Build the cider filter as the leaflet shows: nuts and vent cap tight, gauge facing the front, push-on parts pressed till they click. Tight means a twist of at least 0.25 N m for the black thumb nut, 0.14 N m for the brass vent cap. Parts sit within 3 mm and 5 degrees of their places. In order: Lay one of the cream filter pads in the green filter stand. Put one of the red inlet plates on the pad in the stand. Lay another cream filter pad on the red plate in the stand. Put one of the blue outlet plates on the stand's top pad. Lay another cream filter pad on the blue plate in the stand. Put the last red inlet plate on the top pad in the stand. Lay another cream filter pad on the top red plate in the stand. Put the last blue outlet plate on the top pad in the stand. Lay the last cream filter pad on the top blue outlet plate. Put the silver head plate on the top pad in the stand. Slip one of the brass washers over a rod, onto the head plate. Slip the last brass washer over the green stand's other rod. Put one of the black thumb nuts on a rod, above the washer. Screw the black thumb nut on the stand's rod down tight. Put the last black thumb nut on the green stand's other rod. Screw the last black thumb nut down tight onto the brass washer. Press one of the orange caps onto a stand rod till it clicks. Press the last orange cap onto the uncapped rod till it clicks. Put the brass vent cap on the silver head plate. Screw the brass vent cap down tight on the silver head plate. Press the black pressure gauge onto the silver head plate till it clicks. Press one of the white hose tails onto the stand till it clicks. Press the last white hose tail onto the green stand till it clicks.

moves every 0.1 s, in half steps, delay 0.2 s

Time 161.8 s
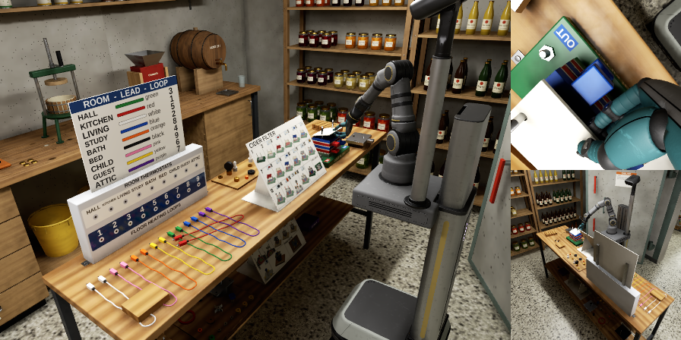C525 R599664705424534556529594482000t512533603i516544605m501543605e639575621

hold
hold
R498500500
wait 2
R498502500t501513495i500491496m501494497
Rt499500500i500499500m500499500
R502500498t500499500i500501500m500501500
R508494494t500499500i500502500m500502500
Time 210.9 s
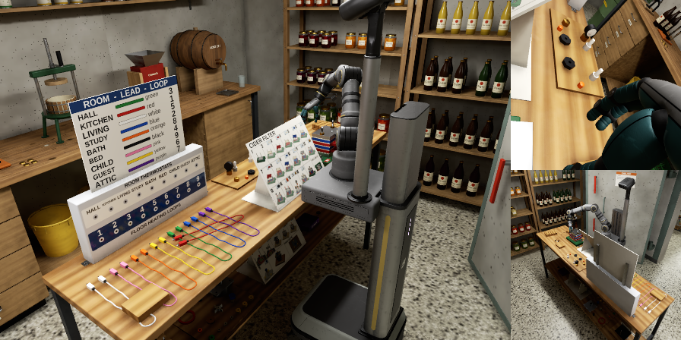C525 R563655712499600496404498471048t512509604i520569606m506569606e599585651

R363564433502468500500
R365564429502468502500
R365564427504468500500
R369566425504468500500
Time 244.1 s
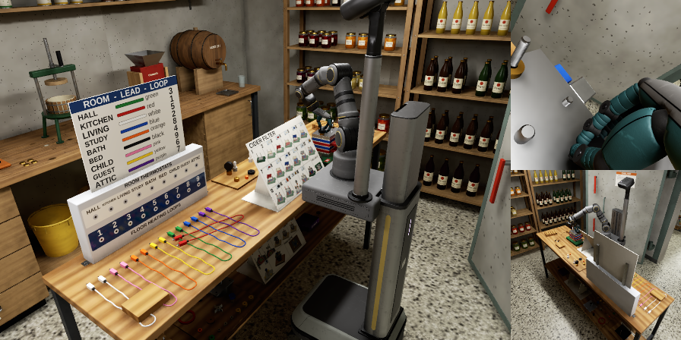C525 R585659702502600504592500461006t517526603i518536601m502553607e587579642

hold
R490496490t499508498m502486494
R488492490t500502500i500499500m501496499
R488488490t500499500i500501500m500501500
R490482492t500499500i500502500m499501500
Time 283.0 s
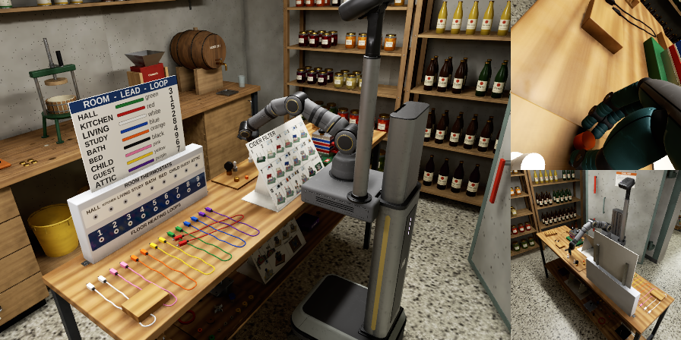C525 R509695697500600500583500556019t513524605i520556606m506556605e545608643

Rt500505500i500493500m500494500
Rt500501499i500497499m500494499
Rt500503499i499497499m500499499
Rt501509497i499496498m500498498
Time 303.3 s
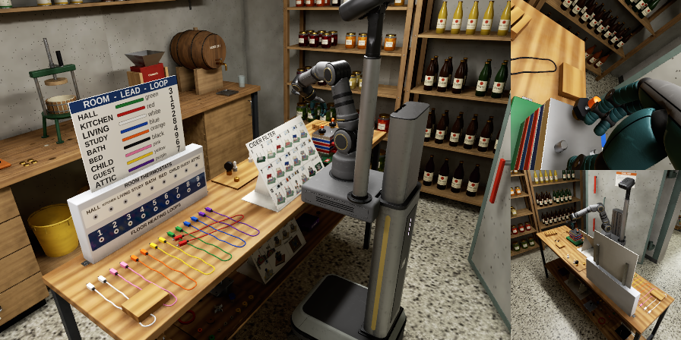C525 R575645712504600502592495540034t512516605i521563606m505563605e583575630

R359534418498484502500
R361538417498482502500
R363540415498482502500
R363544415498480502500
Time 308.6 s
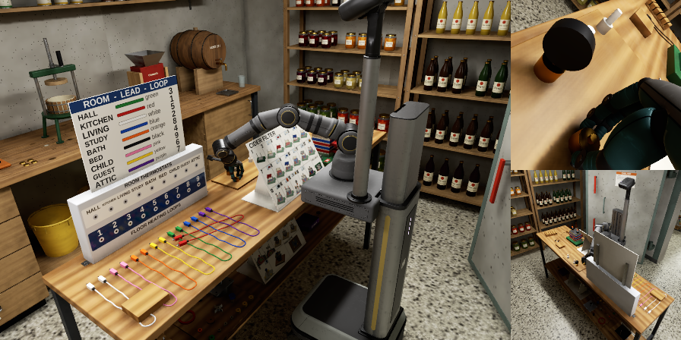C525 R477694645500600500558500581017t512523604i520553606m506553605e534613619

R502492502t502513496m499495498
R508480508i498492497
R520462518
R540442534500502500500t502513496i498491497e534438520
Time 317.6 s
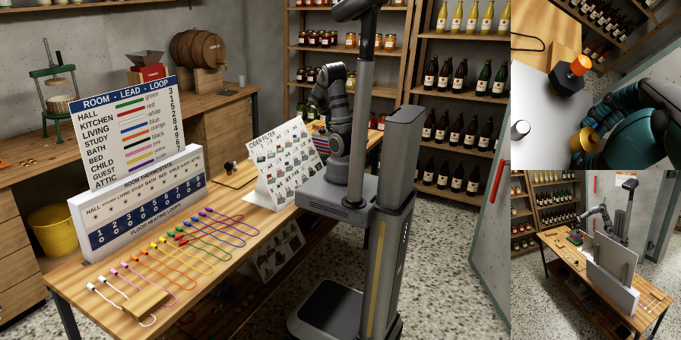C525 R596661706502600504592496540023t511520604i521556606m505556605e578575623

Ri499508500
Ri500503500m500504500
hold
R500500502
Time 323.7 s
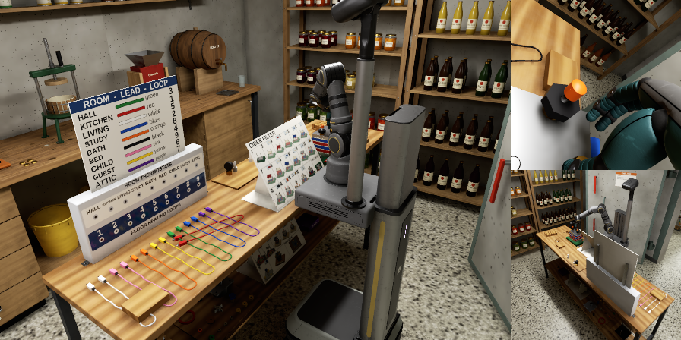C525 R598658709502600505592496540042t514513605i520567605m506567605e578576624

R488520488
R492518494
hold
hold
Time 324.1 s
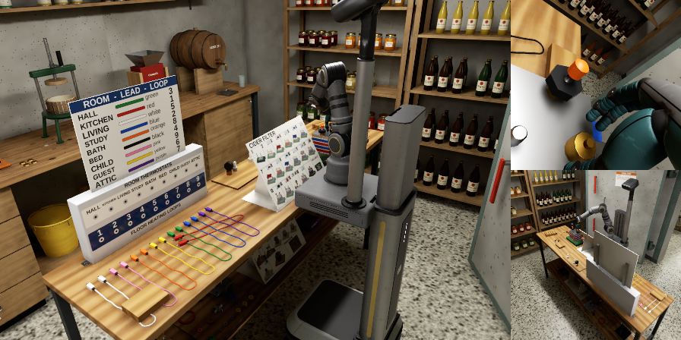C525 R596661706502600505591496540044t513511605i520567605m506567605e578575624

hold
R500500504494500502500t500502500i500498500m500498500
R500500506488500504500t500505500i500495500m500495500
hold
R500500502494504502500t500505500i500495500m500495500
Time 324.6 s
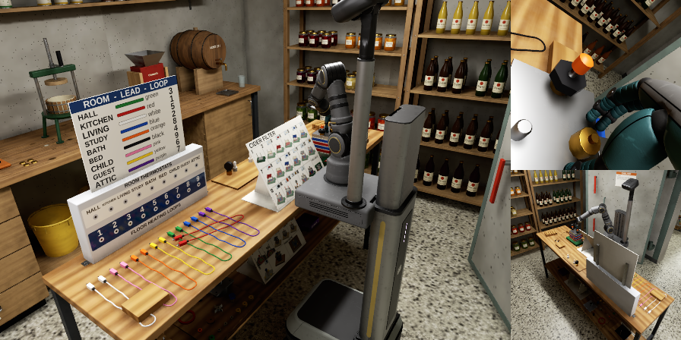C525 R596662706502600504592497540042t513512605i520567605m505567605e577576625

R500500500498522502500t500504500i500495500m500495500
R500498500500544500500t500504500i500495500m500495500
R500500502500566500500t500504500i500495500m500495500
R498500502500580500500t500505500i500495500m500495500e479532554
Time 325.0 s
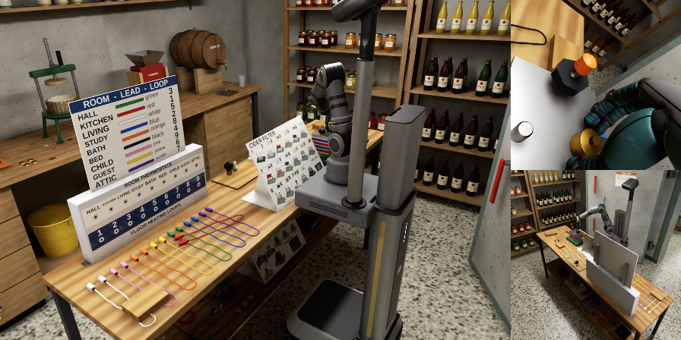C525 R596662706500600500594500534030t513517605i520560605m505560605e576577627

R498500500500586500500t500505500i500495500m500495500
R500500500500584500500t500505500i500495500m500495500
R500500500500568500500t500503500i500495500m500495500
R500500500500550500500t500500499i500495500m500500499
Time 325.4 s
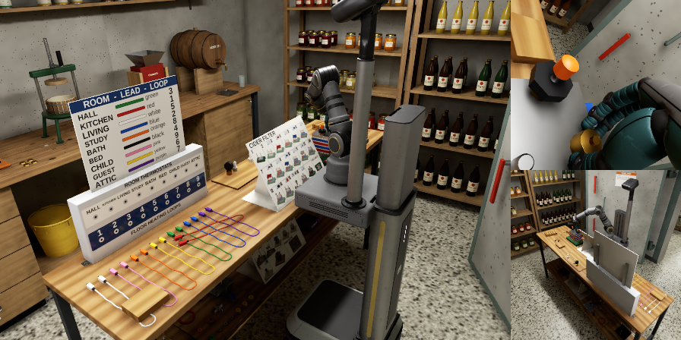C525 R596662706500600500599500489020t513522605i520554605m506555605e572583636

R498500500500536500500t501506499i499499500m500497499
R498502500500530500500t502514496i499496498m499494497
R498500500500528500500t502517496i498494498m499491497
R500500500500532500500
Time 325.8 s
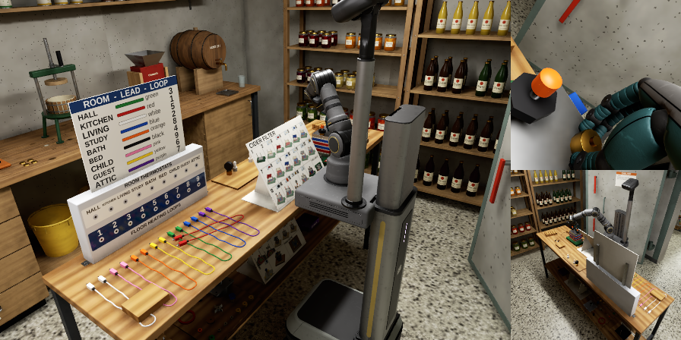C525 R596662706500600500592500460018t512522605i520552606m506555606e571587642

R500500498500546500500i499493498
R500500498500562502500
R498500498500572502500
R498500500498576502500
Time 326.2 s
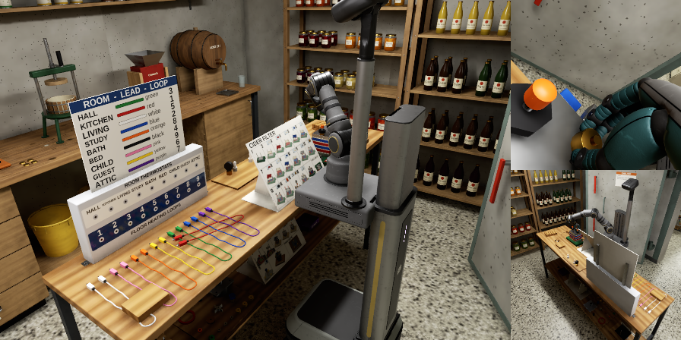C525 R596662706500600500581500441016t513524605i520552606m505554605e571591646

R498500500498576500500t500515496
R498500500500572500500
R498500500500558500500
R498500500500542500500t500515495m500491496
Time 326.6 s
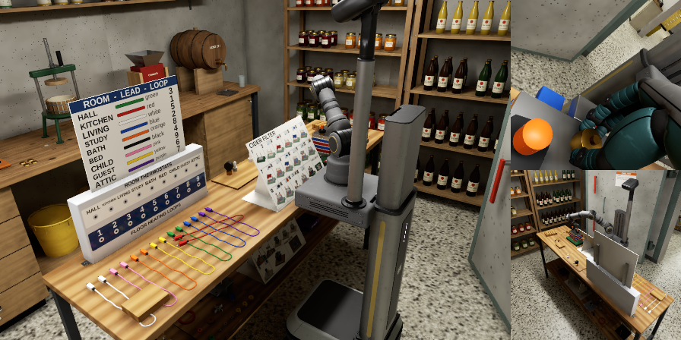C525 R596662706500600499547500412016t513524605i520552605m505554606e574598653

R498500500500530500500t500514496m500491497
R498500500500524500500t501516495i498492497m500490496
R498500500500524502500t501518494i498491497
R498500500500524502500t501520493i498490496m499489495
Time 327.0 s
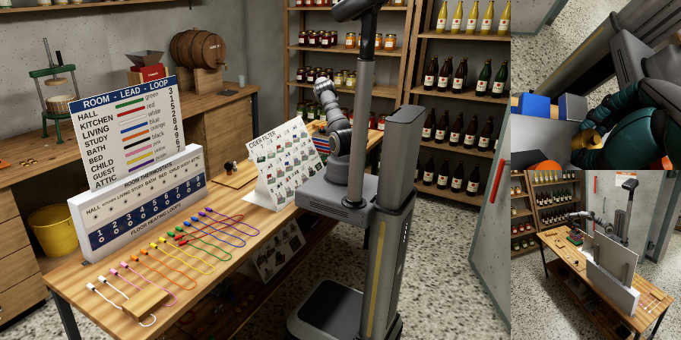C525 R596662706500600500523500403016t513524605i520552605m506554606e576600655

hold
hold
Ri498491497
hold
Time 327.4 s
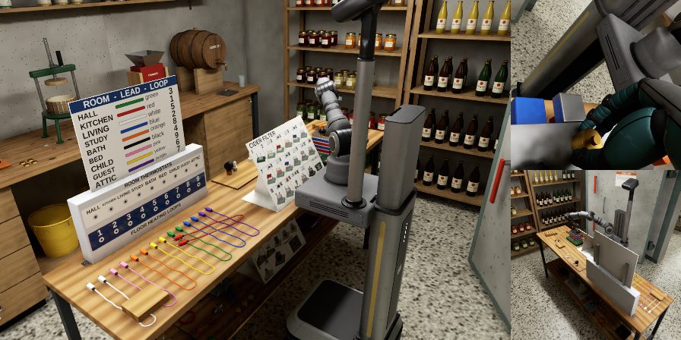C525 R596662706499600500511500401015t513524605i520551605m505554605e578601656

hold
Rt500510497i499495498m500494498
Rt500499500i500499500m500499500
Ri500501500m500501500
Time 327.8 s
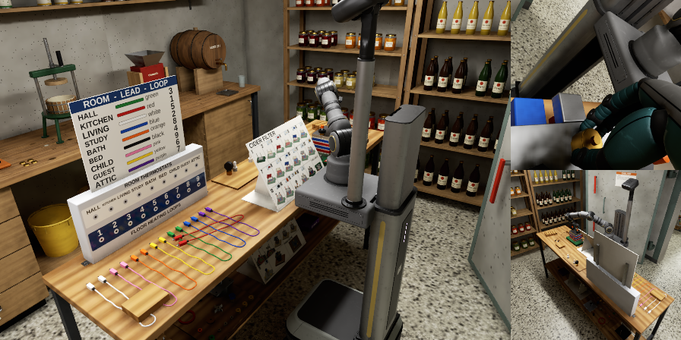C525 R596662706499600500511500401019t513523605i520553606m505555606e578601656

Rt500499500i500501500m500502500
Rt500499500i500502500m500502500
Rt500498500i500502500m500503500
R498500500t500492500i500509500m500507500
Rt500494499i499510499
Rt500496500i500507500
Ri500502500
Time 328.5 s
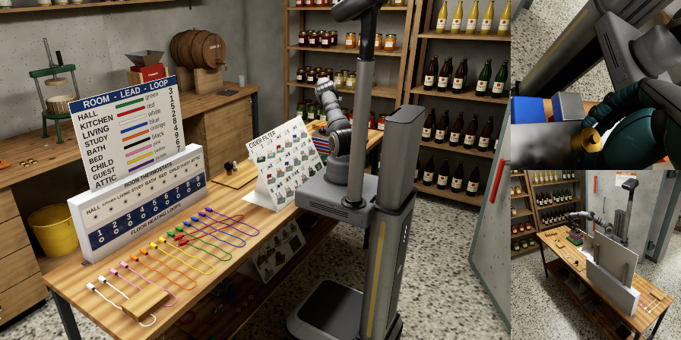C525 R596662706499600500511500401031t513517605i520561605m505562606e578601656

Rm500500499
hold
R500500500500496498500
R500500500500484498500
R500500500500464500500
R498498500500436500500
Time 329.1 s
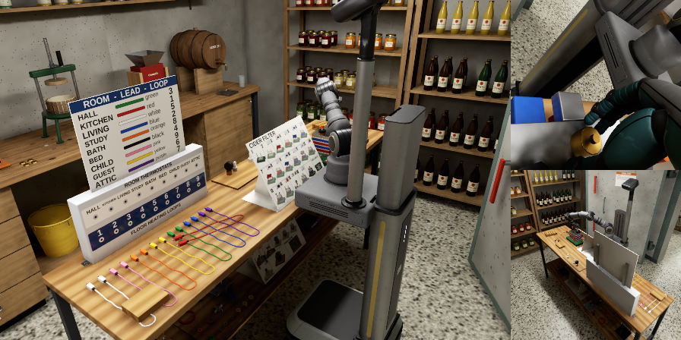C525 R596662706500600500512500401034t513516605i520563605m505563605e577601656

R498498500500412500500
R498498500500394500500e473446450
R500498500500384500500
R500498502500378500500
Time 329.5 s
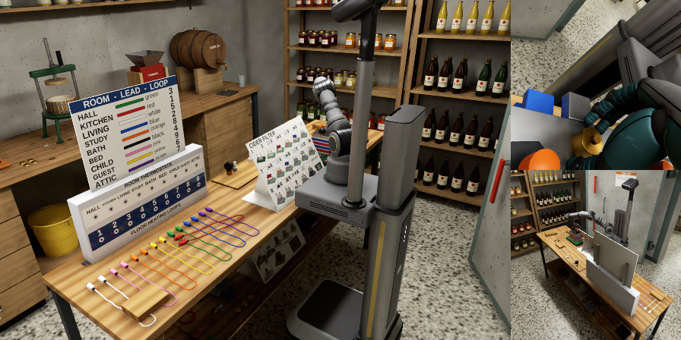C525 R596662706499600500548500412034t513516605i520563605m505563605e573596651

R500498502502378498500
R498498502502378498500
R498498502502382498500
R498500500500388500500
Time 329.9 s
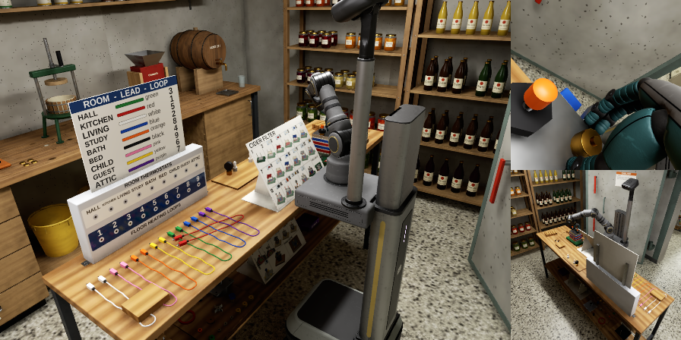C525 R596662706499600500593500464034t513516605i520563605m505563605e572585639

R498500500500408500500
R498500500500432500500
R498498500500460500500
R498500502500480500500
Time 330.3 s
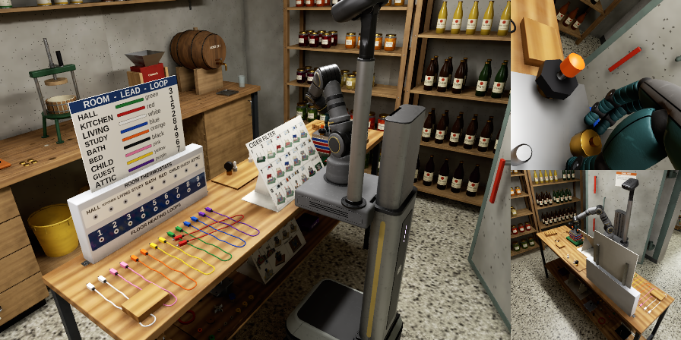C525 R596662706500600499597500525034t513516605i520563605m505563605e576577628

hold
hold
hold
R500498500
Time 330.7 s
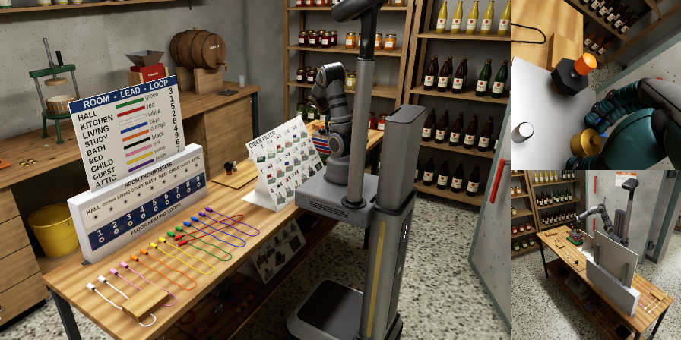C525 R596662706500600499593500538034t513516605i520563605m505563605e577576626

hold
Rt500506500i500495500m500496500
hold
Rt500506500i500495500m500496500
Rt500505500i500495500m500496500
Rt500500499i500495500m500496501
Ri500495500m500496501
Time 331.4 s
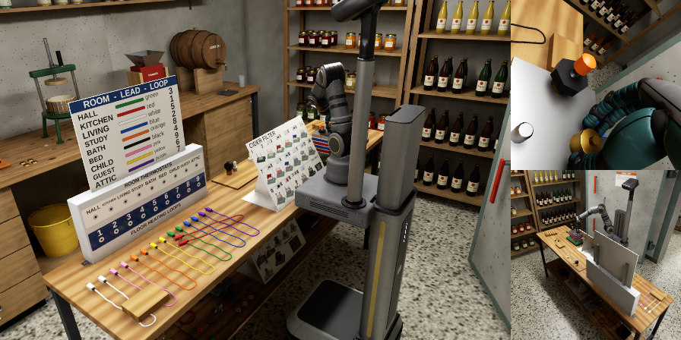C525 R596662706500600499593500538025t513521605i520558605m505559605e577576626

Ri500494500m500495500
Ri500494500m500494500
R500500500500510500500t500499500i500499499m500494499
R500500500500530500500t500504500i499497499m500498499
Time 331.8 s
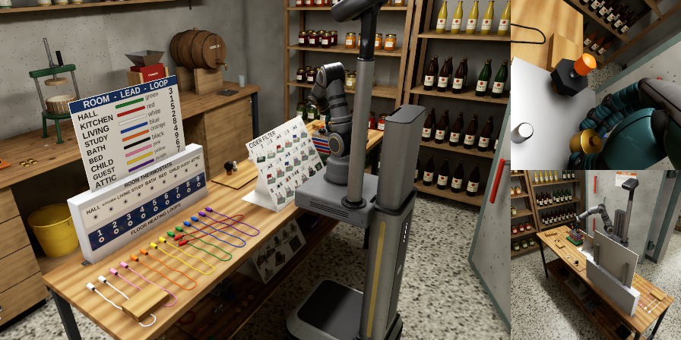C525 R596662706500600499593500538020t513520604i521552606m505553606e577576626

R498500500500550500500t501513497i498494497m500496497
R498500500500562500500t502519495i498491497m500493496
R498500500500566500500t501514496i499493498m500494497
R498500500500566500500t502514497i499492498m499492497
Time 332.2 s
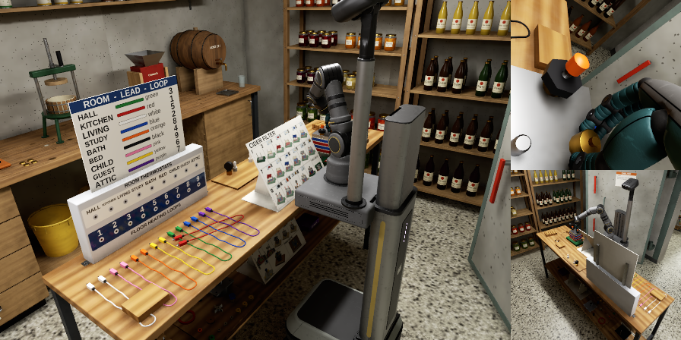C525 R596662706500600500599500515017t512522604i520551605m506553605e574579630

R498500500500568500500
R498500500500568500500
R498500500500568500500t502515496i498491497
R498500500498566500500m500491496e502536546
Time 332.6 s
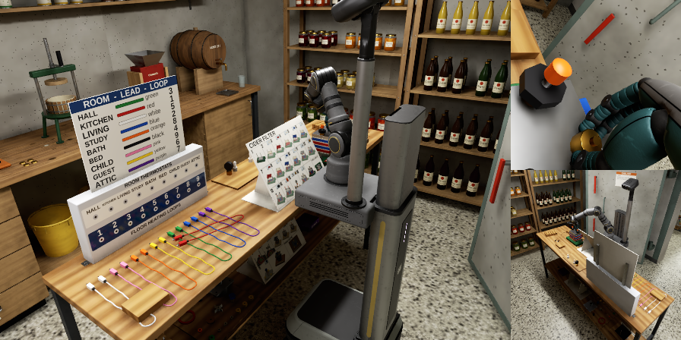C525 R596662706500600500597500476016t512523604i520550605m505553605e571584638

R498500500498568500500t504517495i498490497m500490496
R498500498500568500500t505518494i498490496m500488495
R498500498500568500500m499488495
R496500498500568500500t507518494
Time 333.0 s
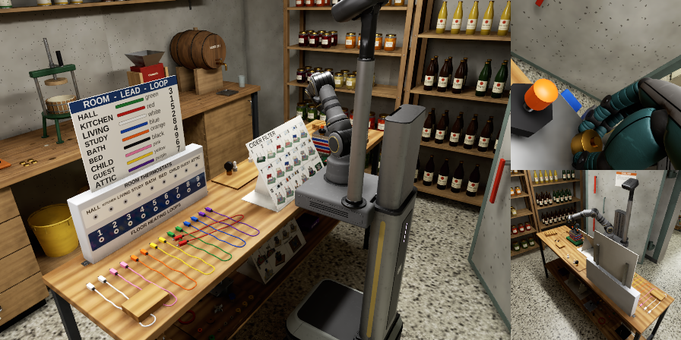C525 R596662706500600500580500440015t510523604i521549605m506553606e571590646

R496500498500560502500
R496500500500546502500
R496500500500532502500t510518494m499487494
R496500500500526500500
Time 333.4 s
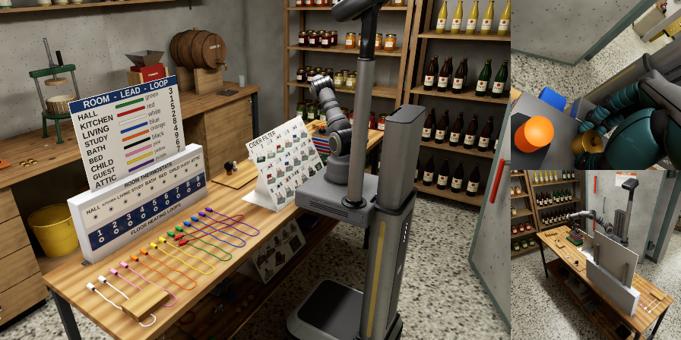C525 R596662706500600500554500416015t508524603i521549605m505554606e573596651

R496500498500524500500
R498500500500500500500t512518494
hold
hold
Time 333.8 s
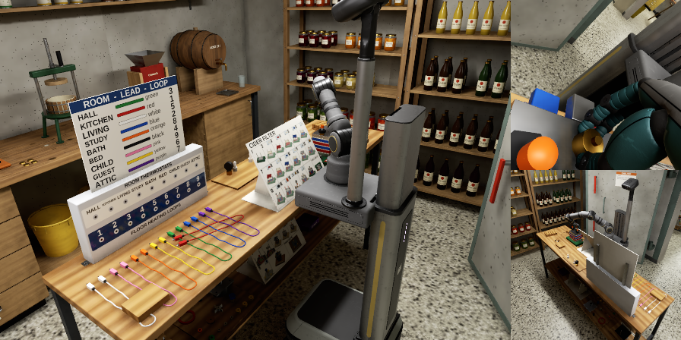C525 R596662706500600499544499410014t508524603i521548605m505554606e574598653

hold
Rt512518494
hold
R498498500t506509498i498496499m500494498
R498496500t499500500i500501500m500500501
R498490500t499499500m500501500
R498480500t500498500i500502500m500501500
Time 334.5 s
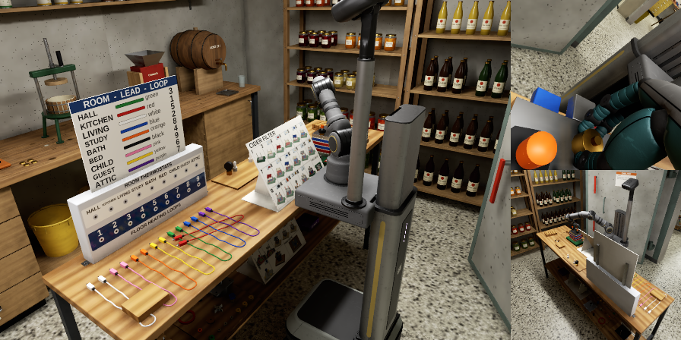C525 R596662706500600499548499412016t509523604i521549605m505554606e574597653

R498472500t500498500i500502500m500501499
R498468498t500497499i500502499m500503499
R500476500t502494500i500509499m500506499
R500486500t503496500i499509500
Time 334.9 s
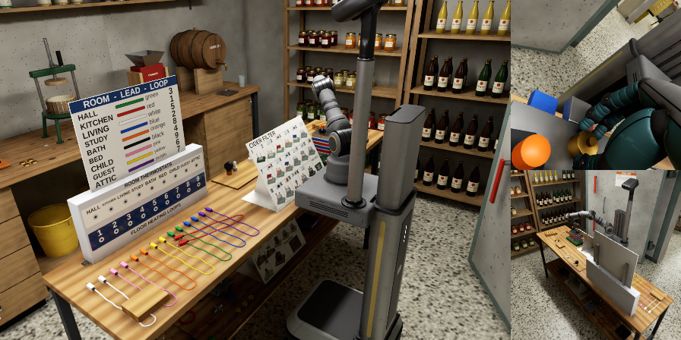C525 R596659706500600499548499412021t509521604i522552605m505556606e574596652

Rt503498501
Rm500501500
hold
Rt501500500i499500500
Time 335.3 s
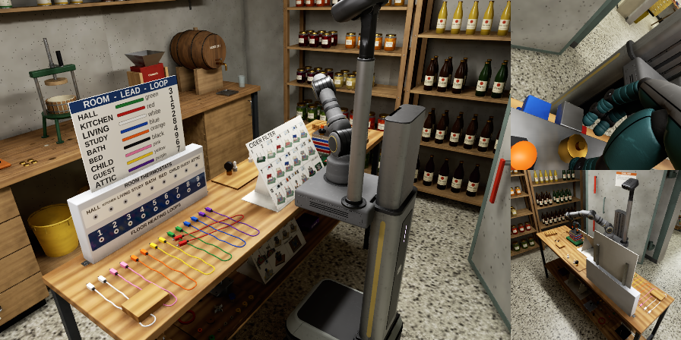C525 R596657706500600499548500412032t511517604i521561605m505562605e574596652

hold
R498498500500498500500t501501500
R496490500500490500500t501507499i500498500m500497499
R486480498500478500500t500502500i500499500m500498500
R466462494500460500500t501507499i500497500m500496499
R440448489500442500500t500498500i500500501m500500501
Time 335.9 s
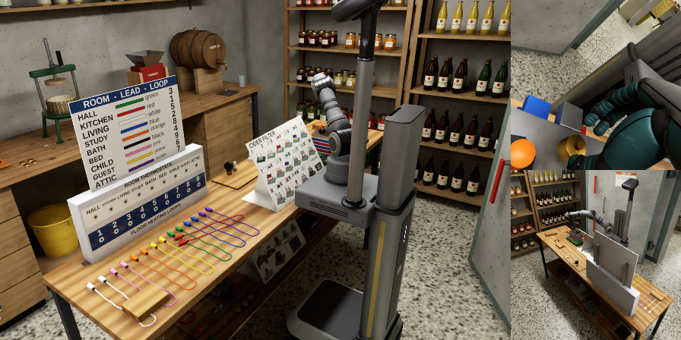C525 R596655706500600499552500415027t513521604i520560605m505560605e573595651

R408438483500426500500m500501500
R380440475500420500500i500501500
R358448468500420500500t500498501
R346458464500424500500
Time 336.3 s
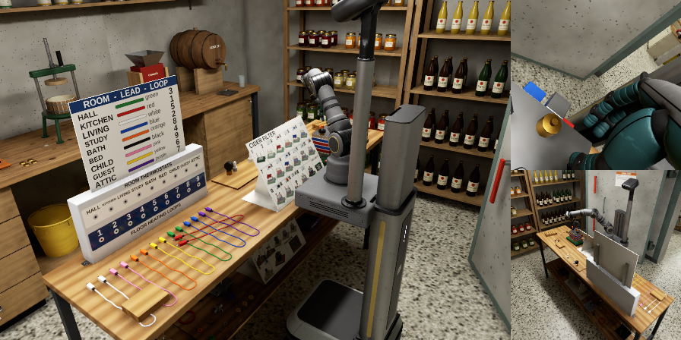C525 R582646703500600500580500440028t513519604i520560606m505560605e568587640

R342470462500428500500
R338480460500432500500
R338490456500434500500
R336498454500436500500
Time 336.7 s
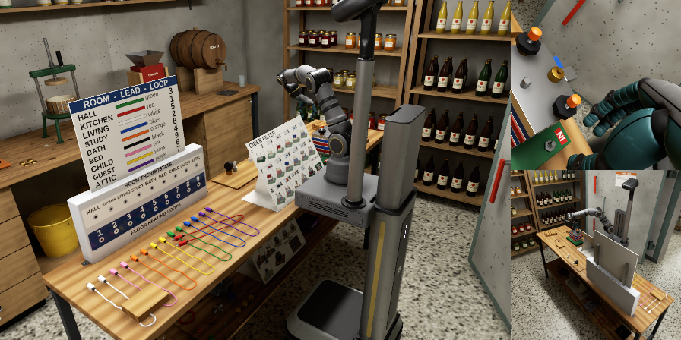C525 R556640697500600500598500480029t513518605i520560605m505560605e563582629

R339506452500436500500
R341514452500438500500
R343522450500438500500
R345528446500438502500
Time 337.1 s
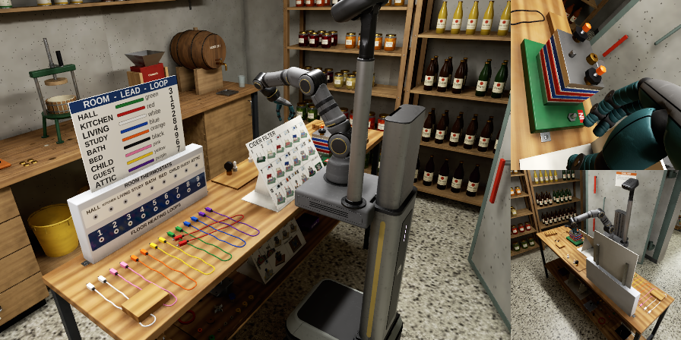C525 R532640689501600500599499514029t513518605i520560605m505560605e558583625

R347536444498434502500
R349544442500432502500e452532487
R355554440500430500500
R359562440500426502500
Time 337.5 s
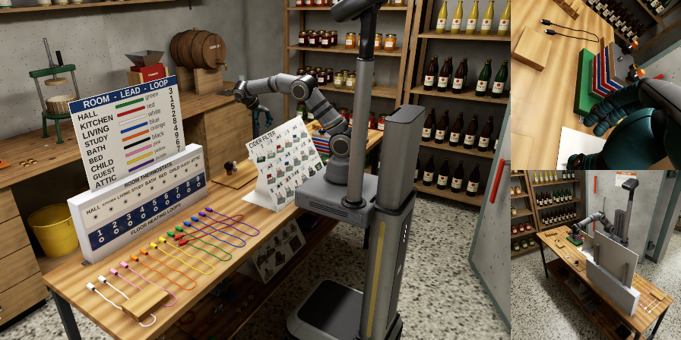C525 R502646679501600500584499554029t513518605i520560605m505560605e547588621

R367572441500422502500
R377580443500420502500
R395588447500426502500
R414586455500440502500
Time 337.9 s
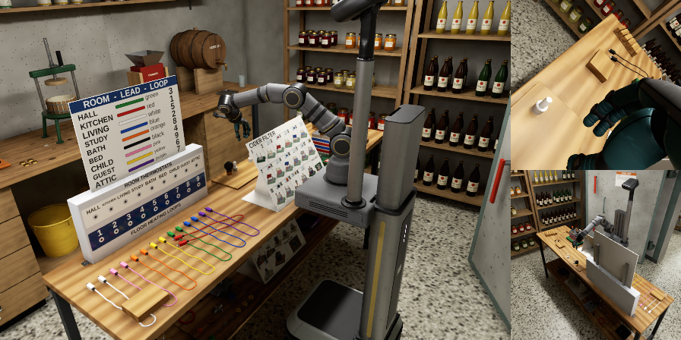C525 R479658668501600500553499585029t513518605i520560605m505560605e540595618

R442574469500460502500
R466554482500478502500
R486530494500490502500
hold
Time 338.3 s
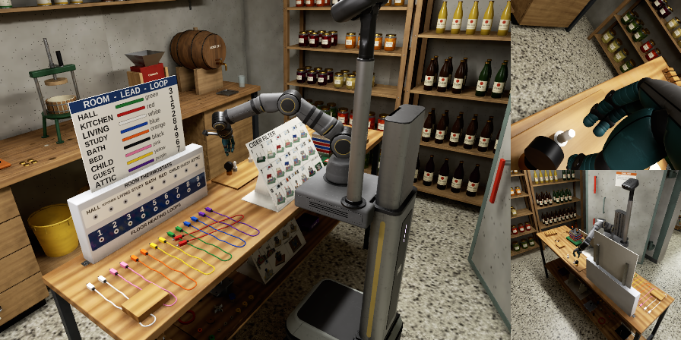C525 R467671661501600500527500596029t513518605i520560605m505560605e535600616

hold
hold
hold
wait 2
R504498502
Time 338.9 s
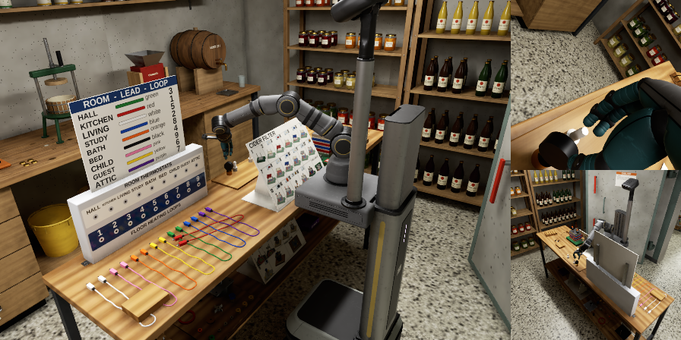C525 R467672661500600500525500597029t513518605i520560605m505560605e535600616

hold
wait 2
R502500502
R502508504
R502520504500502500500
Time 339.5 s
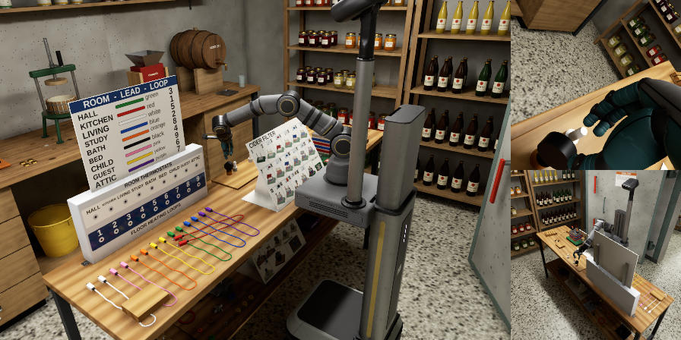C525 R467672661500600500525500597029t513518605i520560605m505560605e535600616

R502538506
R502552506500504498500
R502558504
R500554504
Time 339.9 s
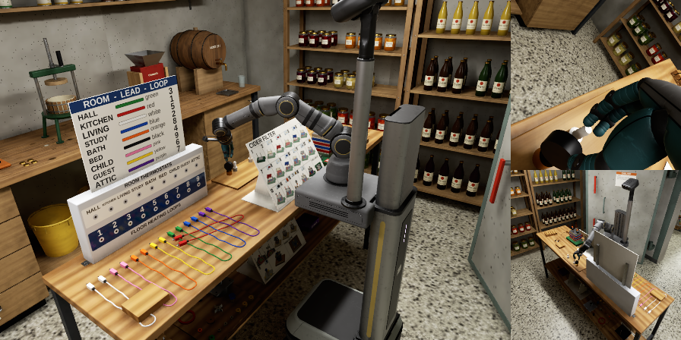C525 R467678662500600500527500596029t513518605i520560605m505560605e534602617

R500540502
R500524502
R502512500
hold
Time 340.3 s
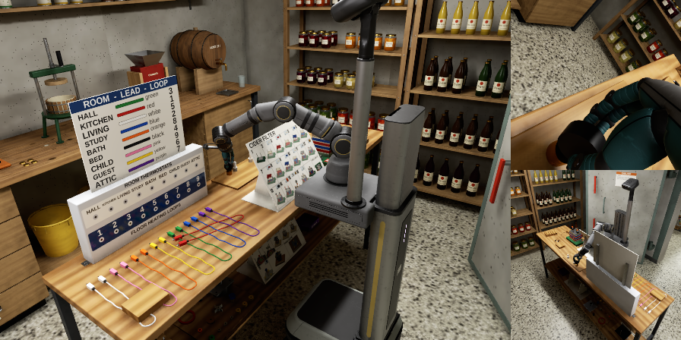C525 R467685662501600500527499596029t513518605i520560605m505560605e531606617

hold
hold
Rt500504500i500497500m500498500
Rt500506500i500495500m500496500
Rt500506500m500496500
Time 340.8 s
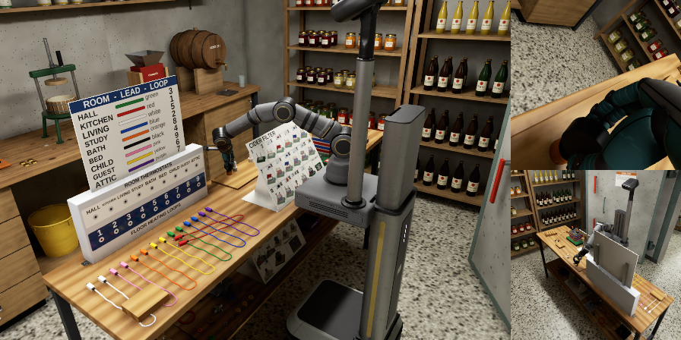C525 R467686662501600500527499596028t513519605i520560605m505560605e531606617

Rt500505500i500495500m500496500
Rt500505500i500495500m500496500
Rt500505500i500495500m500496500
Rt500500499i500500499m500496501
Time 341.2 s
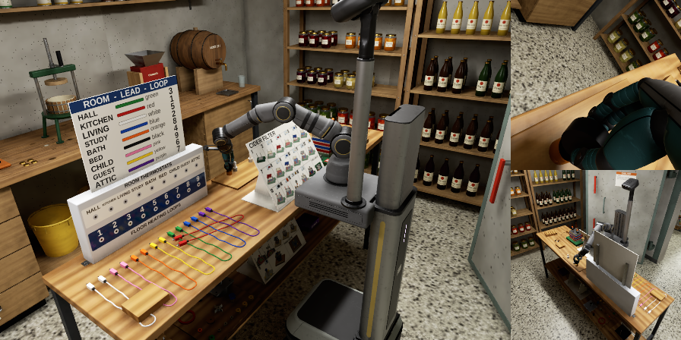C525 R467686662501600500527499596017t513525605i520554606m505555605e531606617

Rt500500499i500501499m500496500
Rt500507498i499496499m500499499
Rt501515496i499492499m500497498
Rt502521493i498489497m500494496
